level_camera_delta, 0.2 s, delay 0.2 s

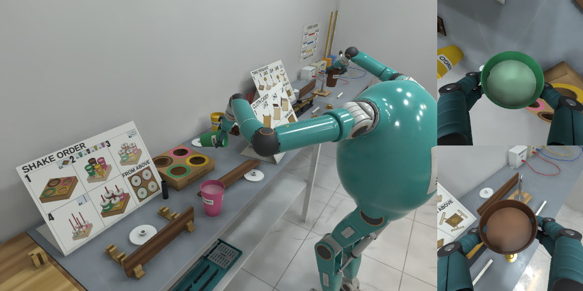R 750 488 1902, -4 66 75, 100 -1 7, 71, tips 0 -47 146, 12 42 147, -12 41 147. L 3 609 1198, -32 87 38, -20 33 -92, 70, tips 0 47 145, 12 -41 146, -12 -39 146. Base. Camera 722, 0 48 88, 100 0 0

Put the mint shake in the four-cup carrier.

R500499499500500500486t500521498i500482498m500483498 L484472499517471492485t500474496i500521497m500520497 B500500500
